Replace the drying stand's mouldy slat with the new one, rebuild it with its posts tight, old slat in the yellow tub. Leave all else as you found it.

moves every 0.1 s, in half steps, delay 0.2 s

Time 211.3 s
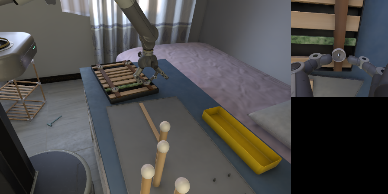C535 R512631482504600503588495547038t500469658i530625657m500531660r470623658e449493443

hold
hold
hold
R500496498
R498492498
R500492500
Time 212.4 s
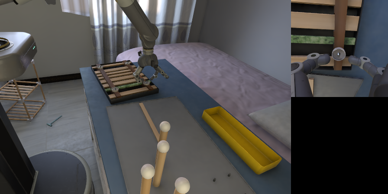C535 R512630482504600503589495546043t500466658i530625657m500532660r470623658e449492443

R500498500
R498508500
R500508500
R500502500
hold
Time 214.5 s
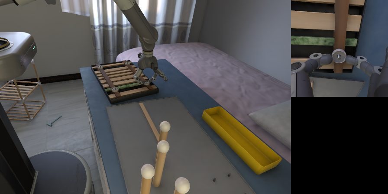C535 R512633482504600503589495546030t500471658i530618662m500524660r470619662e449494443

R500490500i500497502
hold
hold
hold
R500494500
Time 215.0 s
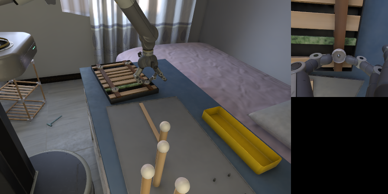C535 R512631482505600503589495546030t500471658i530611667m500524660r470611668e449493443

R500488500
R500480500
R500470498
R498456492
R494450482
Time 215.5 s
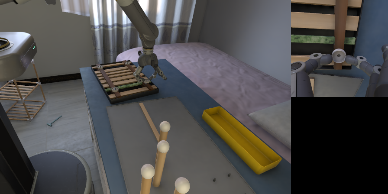C535 R512629482504600503589495546030t500471658i530611668m500524660r470611668e448491442

R489462464498502500500
R483484444498504500500
R478502423500506502500
R474512405500508502500
R470518395500508502500
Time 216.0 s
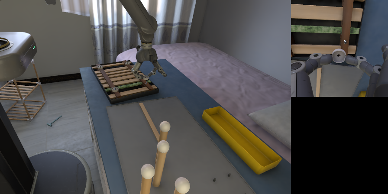C535 R509619472505600502589495544030t500471658i530611668m500524660r470611668e445481438

R468520395500506500500
R466520393500506500500
R468520391500508500500
R470520395500508500500
R470518401498506502500
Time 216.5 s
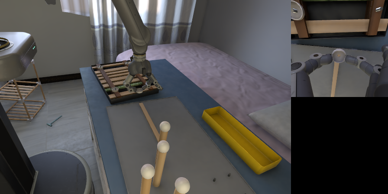C535 R501625443505600502592494538030t500471658i530611668m500524660r470611668e447473424

R474518415498506502500
R479520434
R487530458500502500500
R494542478500502500500
R496544490
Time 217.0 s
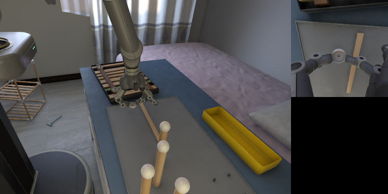C535 R494629421505600502594495534030t500471658i530611668m500524660r470611668e450471411

R500534498
R500524500
R500518500
hold
hold
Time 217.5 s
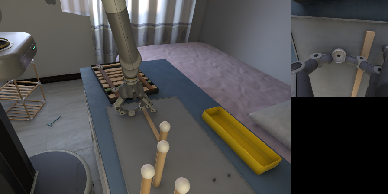C535 R493639418505600502594495533030t500471658i530611668m500524660r470611668e455478409

hold
hold
Rm500498499r500505497
R500500500t500501500m500499500r500502499
Rt500499500m500501500r500499500
Rt500497500m500502500
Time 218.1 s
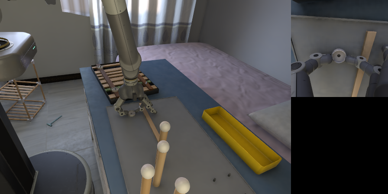C535 R494640418505600502594495533030t500471658i530611668m500524660r470612668e455479410

Rt500496500m500504500r500497502
Rt500495500i500506496m500507500r500504497
Ri500510493m500506500r500510493
Ri500511492r500512491
Ri500508494r500509493
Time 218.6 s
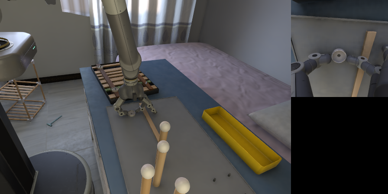C535 R494640418505600502594495533035t500468658i530611667m500527660r470610668e455479410

R500496500i500504496r500505496
R500484500i500502498
R496470504500498500500i500503497r500502498
R488452518i500503497
R477446538500496500500i500505496
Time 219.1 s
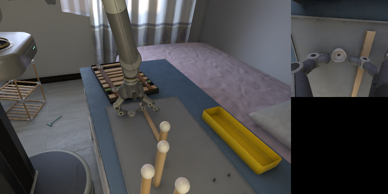C535 R494640418505600502594495533043t500465658i530621660m500532660r470623659e455478410

R459456565500494500500
R444470587500492500500i500503497
R438476601498490502500
R438478603498490502500
R438480597500490500500
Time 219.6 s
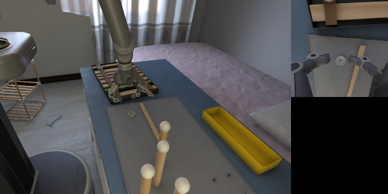C535 R486628429505600502593494536043t500465658i530625657m500532660r470624657e444467418

R444488585500490500500
R459510563500492500500
R475528541
R490534520502498502500
R496528506
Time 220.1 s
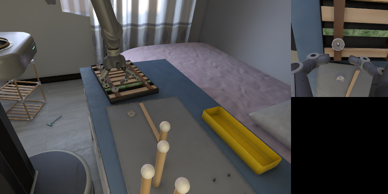C535 R469624456505600502589495545043t500465658i530625657m500532660r470625657e432464435

hold
R500502500
hold
hold
R500512500t500507500m500495500
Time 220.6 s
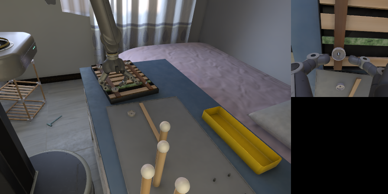C535 R468630459504600502589495546043t500465658i530625657m500532660r470624657e435469438

R500520500
R498516500m500495500
Rt500504500m500495500
Rt500499500m500495500
Rt500498499m500499499
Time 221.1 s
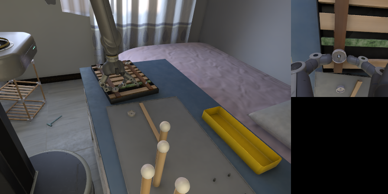C535 R468633459504600502589495546033t500471658i530625657m500527660r470625657e436471439

Rt500500498i500496504m500498498r500496504
Rt500500499i500493506r500493506
Rt500502499i500493506m500497499
Rt500502500r500495504
R502498500i500495503r500496503
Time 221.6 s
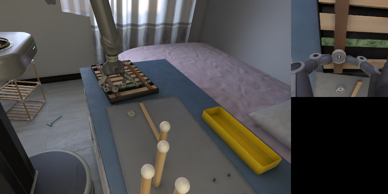C535 R467633459504600502589495546030t500471657i530623658m500524659r470623659e436471439

R502496500i500496503r500496503
R500492500i500495503r500496502
R498490498i500496503r500497502
R500492498r500497502
R500498500
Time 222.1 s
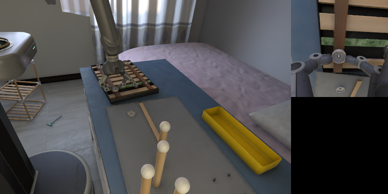C535 R468632459504600502589495546030t500471658i530614666m500524659r470614666e436470438

hold
hold
R500496500
R500490498
R500480498
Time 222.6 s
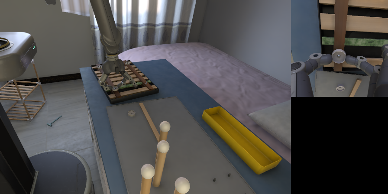C535 R468631459504600502589495546030t500471658i530611668m500524659r470611667e435469438

R502470500
R508456498
R518450492500502500500
R538464483500504500500
R559484475498504500500
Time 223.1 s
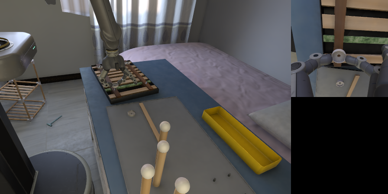C535 R468624459504600503589495546030t500471658i530611668m500524659r470611667e432464436

R581504468498504500500
R595514462500506500500
R603518458502508500500
R607518456500508500500e553544475
R607520456500506500500e550548479
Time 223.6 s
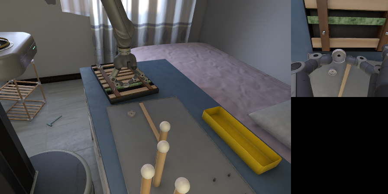C535 R486621451505600502590495542030t500471658i530611668m500524659r470611667e438466429

R607520456500506498500
R607518456500508498500
R603518458500508498500
R587516464
R571518470500504498500
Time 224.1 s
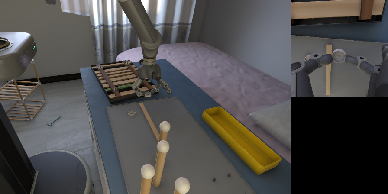C535 R513626441504600501593496537030t500471658i530611668m500524659r470611667e453480422

R548528479
R526542491
R510544496
R502536500
R500526500
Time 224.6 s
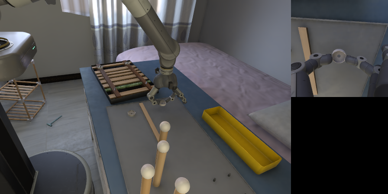C535 R533634432504600501594496533030t500471658i530611668m500524659r470611667e461495418

R500518500
R498510500
hold
hold
Rm500498500
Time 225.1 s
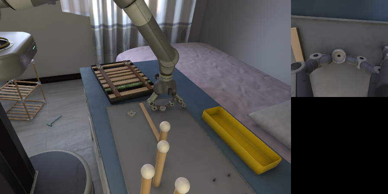C535 R533640432505600501594495533030t500471658i530611668m500524659r470611667e463500418

Rt500501500m500499500
Rt500499500m500501500
Rt500497500m500502500
Rt500496500m500504500
Rt500495500i500506496m500507500r500506496
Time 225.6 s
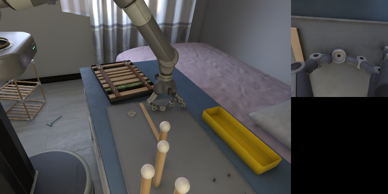C535 R533640432505600501594495533030t500471658i530611668m500524660r470611667e463500418

Ri500510493r500510493
Rt500498500i500510492r500510492
Ri500507494r500507494
R500490500i500505496r500504496
R500476502i500503497
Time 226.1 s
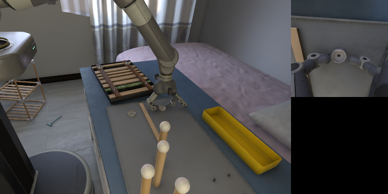C535 R533640432505600501594495533042t500466658i530620661m500531660r470620661e463499418

R494460514
R483446532500498500500i500502498r500503497
R471452561i500503497
R458472591500498500500i500503497
R448488611500496500500i500505496r500503497
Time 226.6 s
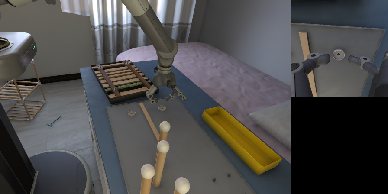C535 R531632436505600501594495534043t500466658i530621661m500532660r470620661e460493419

R443492619500496502500i500503497r500503497
R443490621500496502500i500505496r500506494
R443490619500494500500i500504496
R443490621
R443490621500496500500
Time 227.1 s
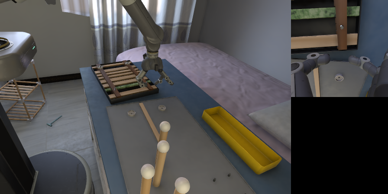C535 R517627465505600502593495536043t500466658i530621660m500532660r470618663e451488436

R441492621500496500500i500503497
R443492619500496500500
R443490619500494500500
R443492619
R443492619502496500500i500503497
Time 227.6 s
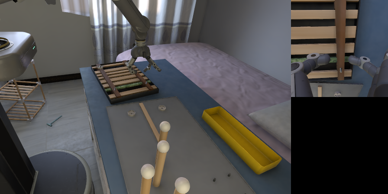C535 R500624502505600501591495541043t500466658i530621660m500532660r470619662e439490453

R443490621502494500500
R443492617
R445494615500496500500i500503497
R454506597
R466526571502498500500i500503497
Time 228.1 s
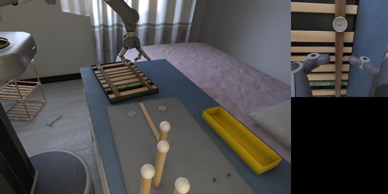C535 R486622531505600502590495544043t500466658i530620661m500532660r470619662e428499468

R481538542502498500500i500503497
R494536518i500503497
R500524504i500503497
R500510498
hold
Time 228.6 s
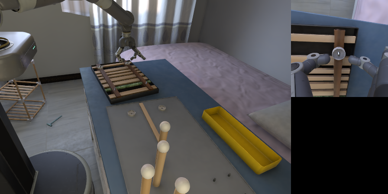C535 R477629549505600501589495546043t500466658i530617664m500532660r470619662e423515475

hold
R502502500t500502500i500509492m500499500
R502510500t500506500m500495500
R500518498t500506500
R500514498t500505500m500495500
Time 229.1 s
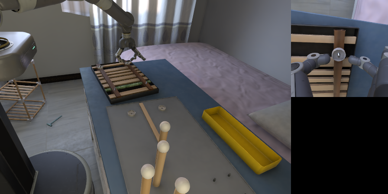C535 R478630549505600502589495546042t500466658i530617664m500532660r470619662e424516475

R500504500t500503500m500495500
Rt500503500m500495500
Rt500498500m500499500
Rt500500499i500503497m500498499r500504496
Ri500500499r500502498
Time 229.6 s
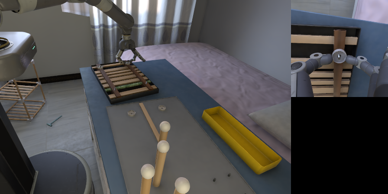C535 R478633548505600502589495546030t500472658i530620661m500525660r470619662e424518475

Rt500502499i500499501m500497499r500501500
Ri500499500r500501500
R500498500r500500499
R500496500i500500499r500499501
R500492500m500497499
R500490500i500504497r500501499
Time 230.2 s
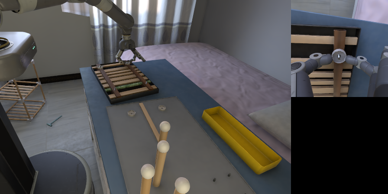C535 R478633548505600502589495546030t500471658i530614666m500524660r470618663e424518475

R500492500
hold
Rr500498501
hold
R500500498r500496502
